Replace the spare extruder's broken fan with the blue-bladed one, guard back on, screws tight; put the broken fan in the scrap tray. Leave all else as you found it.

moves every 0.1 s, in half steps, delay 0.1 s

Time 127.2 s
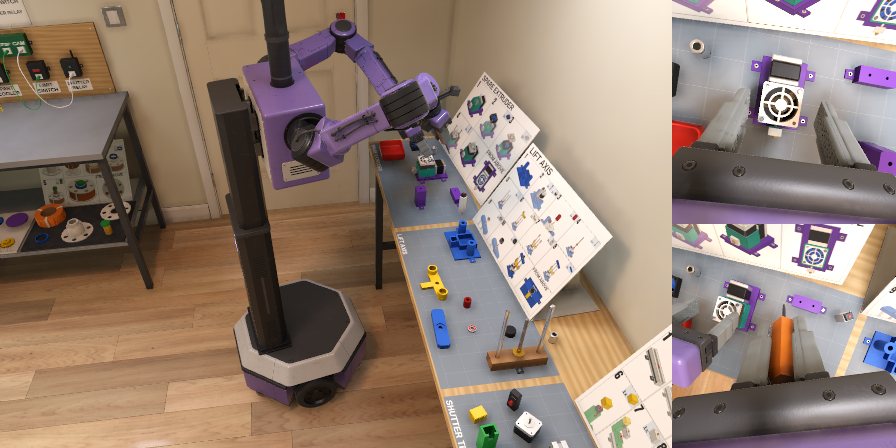C540 R574727609538589525555500417020e532648520 L567756642549587505510500401066e499680707

L501502502500500500497
L505512502
L510524501
L514538501
L517546502
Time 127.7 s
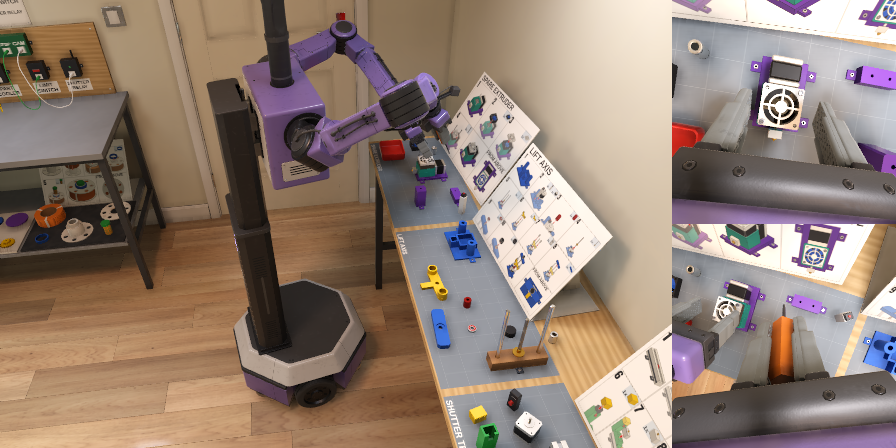C540 R574727609538589525556500417020e532648520 L568758642549587505510500401063e499680706

L514546501
L508540502
L503526501
hold
L500506500
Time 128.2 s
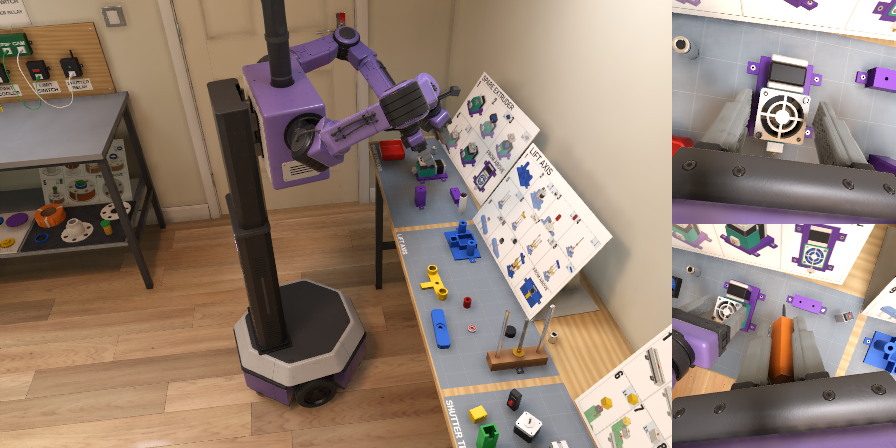C540 R574727609538589525556500417020e532648520 L570766642549587505510500401063e501685705

hold
hold
hold
L500500500500500500460
L500500500500500500460
L500500500500500500460
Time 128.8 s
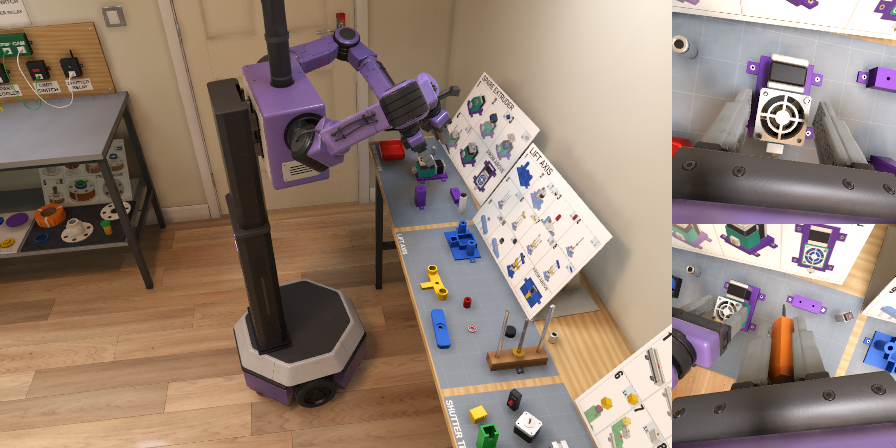C540 R574727609538589525556500417020e532648520 L570766643549587505510500401058e501686705

L500500500500500500490
L500498500500500500490
L500496500500500500490
L500492500
L500490500
L500490500
L500492500
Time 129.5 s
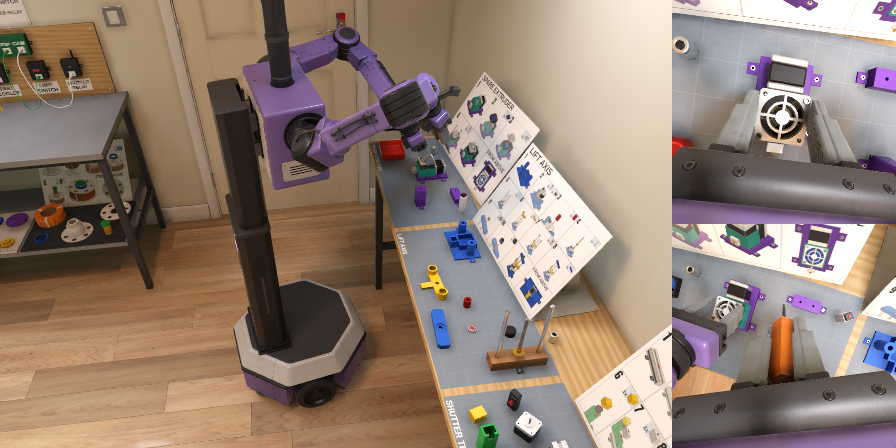C540 R574727609538589525556500417020e532648520 L570766642549587505510500401049e501685705

hold
hold
hold
L497498499
hold
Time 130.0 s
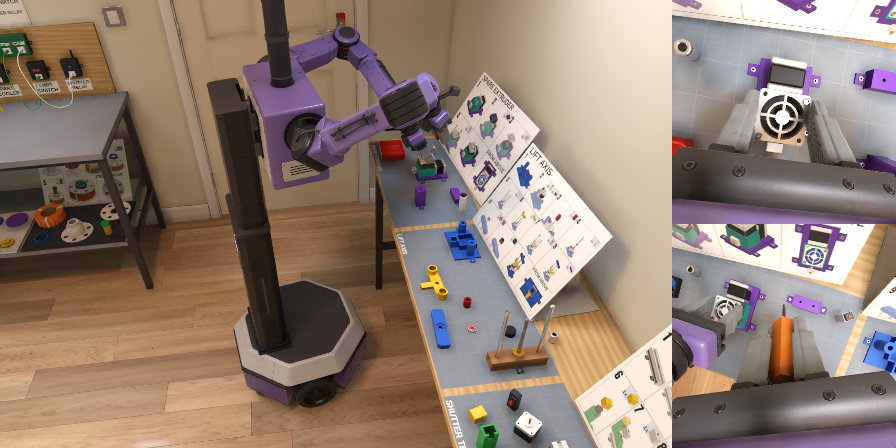C540 R574727609538589525556500417020e532648520 L570764643549587505510500401049e501685705

R501500502
L498494501
L498484501
L495470498
L486458499
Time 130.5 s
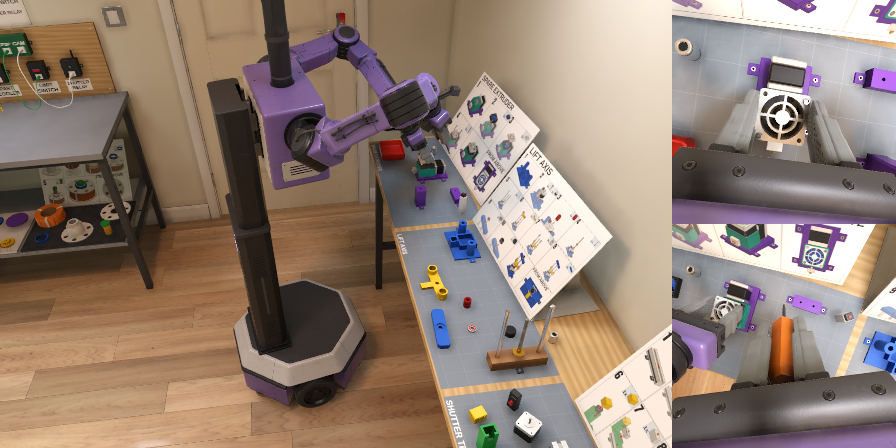C540 R574727609538589525556500417020e532648520 L570764643549587505510500401049e500684705

L461460496
L427472493
L397490491
L380500489
L387516490
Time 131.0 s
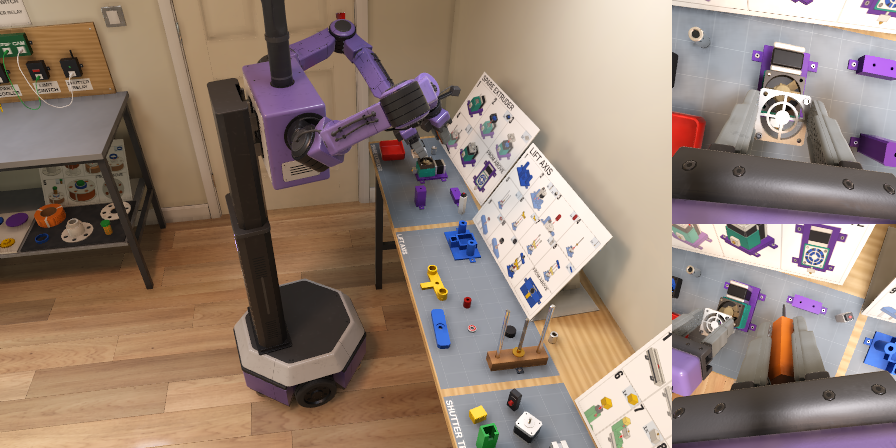C540 R574727609538589525556500417020e532648520 L561758642549587505510500401049e497680708

L411538492
L442558494
L470572496
L487572498
L495566498
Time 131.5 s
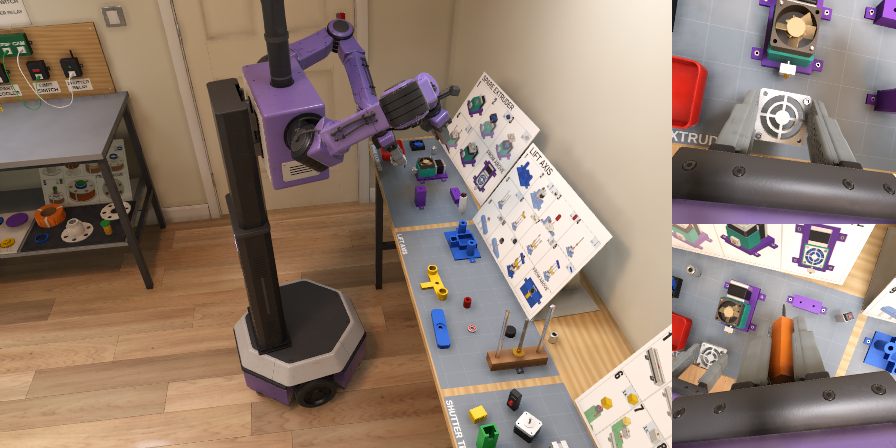C540 R574727609538589525556500417020e532648520 L545765640549587505510500401049e496682710

L497548499
hold
hold
hold
hold
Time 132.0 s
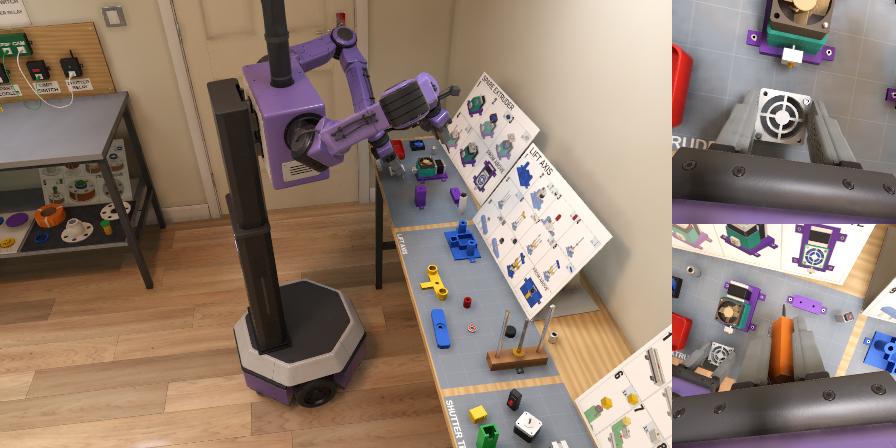C540 R574727609538589525556500417020e532648520 L544774640549587505510500401049e498687709

hold
L500508500
L500518500
L500526500
L499530498
L497530499
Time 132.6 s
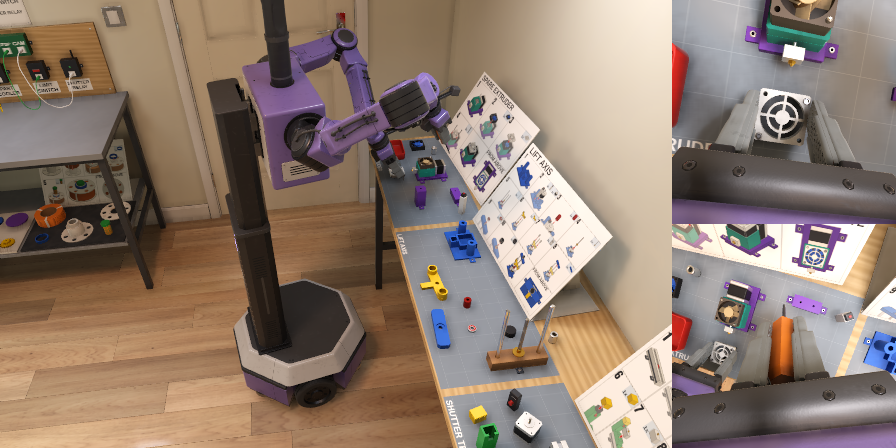C540 R574727609538589525556500417020e532648520 L544777640549587505510500401049e498688708

L498526501
L498518501
L500510500
L500504500
L500502500500500500515
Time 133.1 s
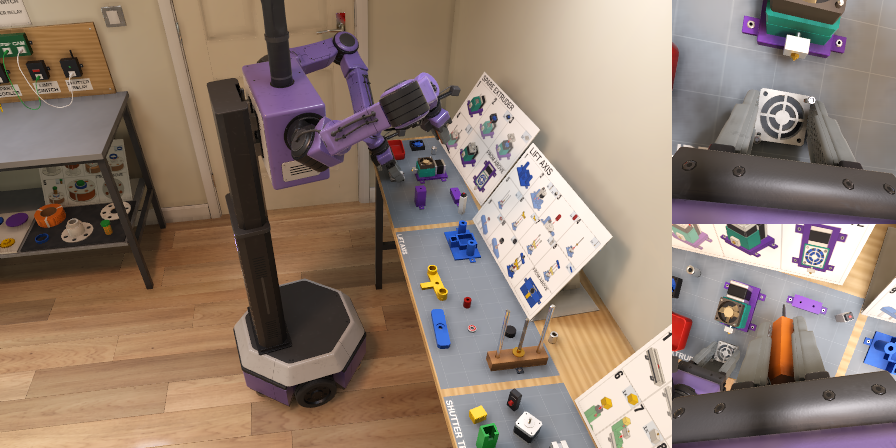C540 R574727609538589525556500417020e532648520 L544781640549587505510500401049e499691707

hold
hold
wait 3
L500486500
L500466500
L505430502
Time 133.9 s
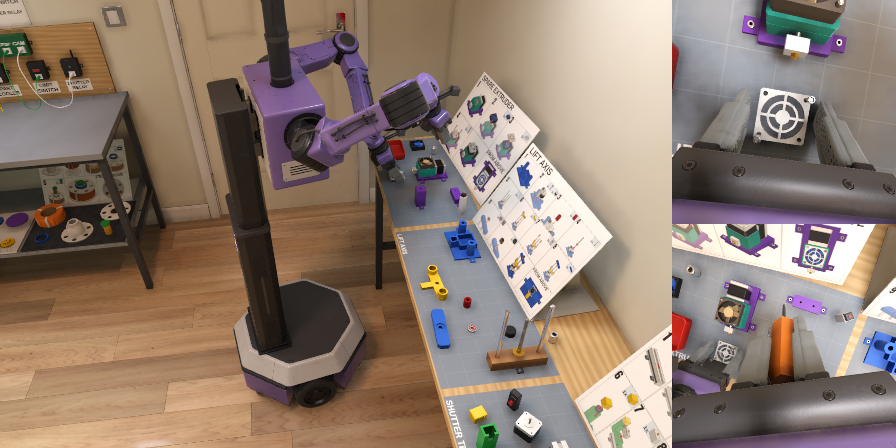C540 R574727609538589525556500417020e532648520 L544780640549587505510500401064e499691707

L514402501500498500503
L536390503
L560394505500500500500
L590420509
L609450510
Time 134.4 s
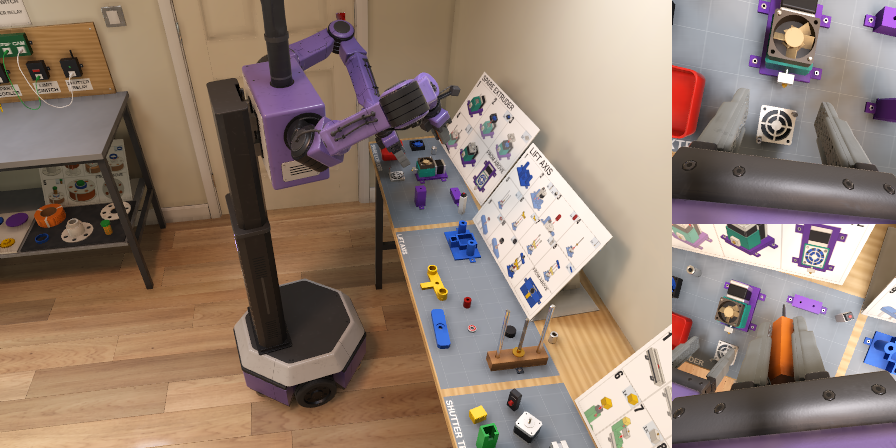C540 R574727609538589525556500417020e532648520 L550762641549587505511500401067e497681710

L599480509
L577498507
L546504504
hold
hold
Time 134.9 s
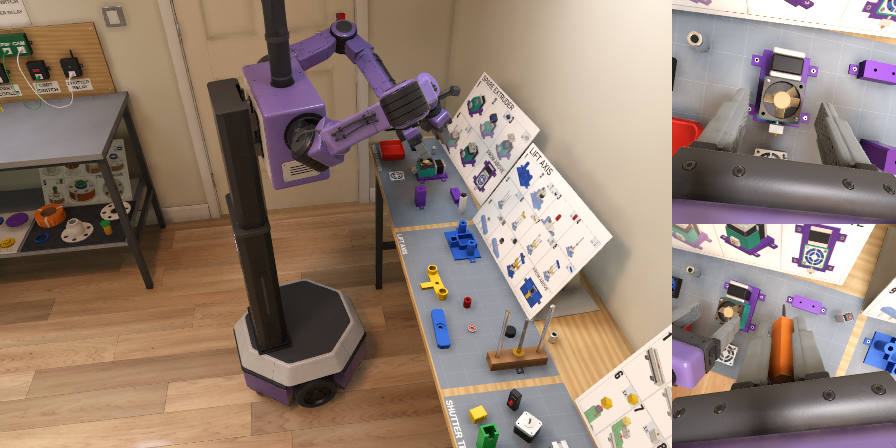C540 R574727609538589525556500417020e532648520 L566759642549587505511500401067e499680707

L503500501
hold
hold
L509512500500502500496
L514524501
L519538501
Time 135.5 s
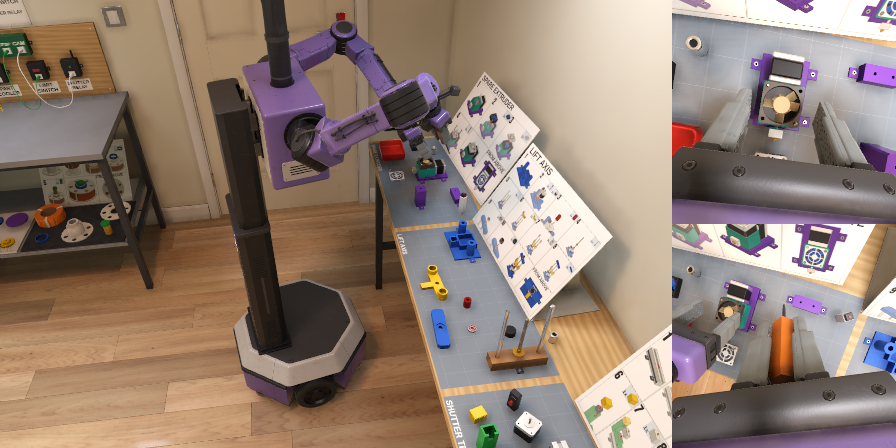C540 R574727609538589525556500417020e532648520 L567759642549587505510500401063e499681706

L517544502
L512546500
L505540502
L500530500
hold
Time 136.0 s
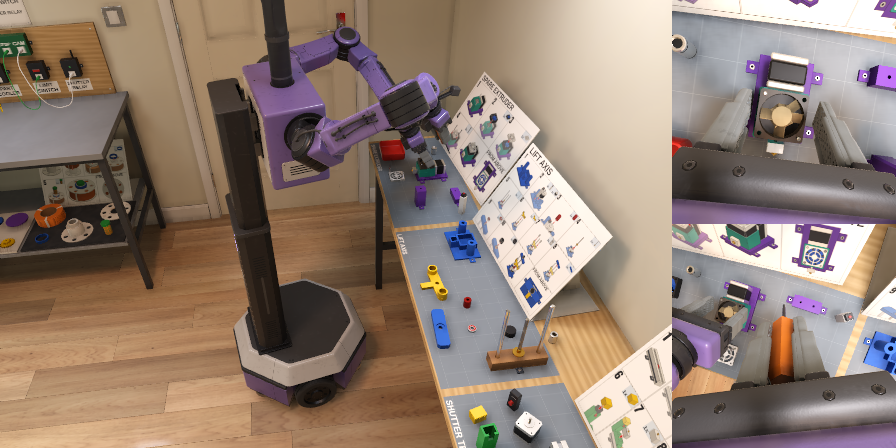C540 R574727609538589525556500417020e532648520 L570767642549587505510500400063e501685704

hold
hold
L500500500
L500500500499500498460
L500498500499500498460
L500498500500500500460
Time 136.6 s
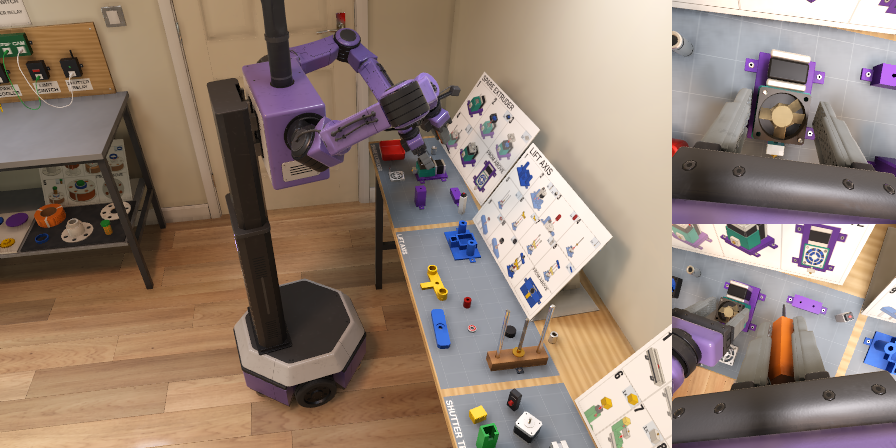C540 R574727609538589525556500417020e532648520 L570769642549587505510500400054e501687704

L500498500502500499490
L500500500502500499490
L500500500500500500490
hold
hold
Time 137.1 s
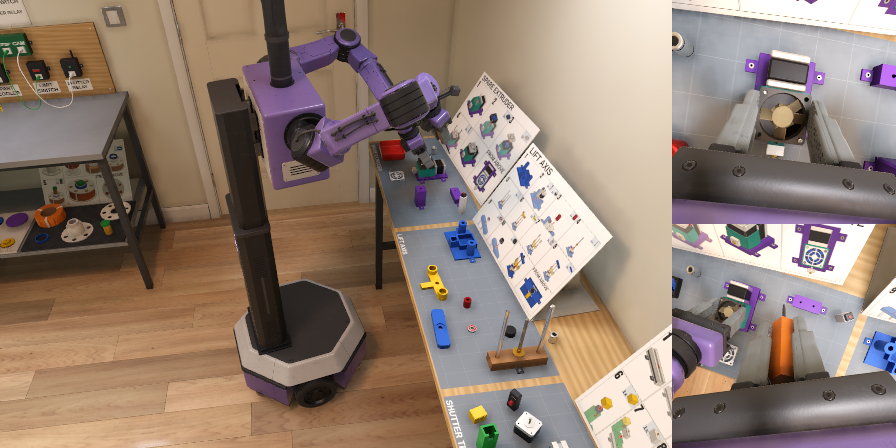C540 R574727609538589525556500417020e532648520 L570769642550587505510500400049e501687704

hold
hold
hold
L500486500
L500470500
L500448500
